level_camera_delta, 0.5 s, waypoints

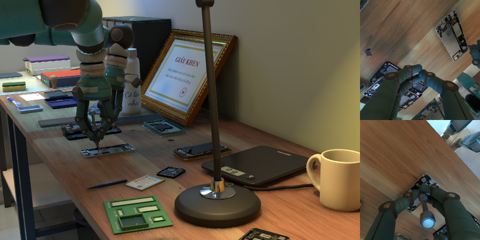R -215 332 1194, 0 100 0, -94 0 33, 3, tips 0 -9 145, 12 9 146, -12 13 145. L -214 336 1347, -20 95 -23, -33 -29 -90, 0, tips 0 6 145, 12 -4 146, -12 -3 146. Base. Camera 391, -1 25 97, 100 2 0

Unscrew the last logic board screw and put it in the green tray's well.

R504502503499387500497t500521489i500490495m500477489 L500501500t500498499i500502499m500502500 B500500500
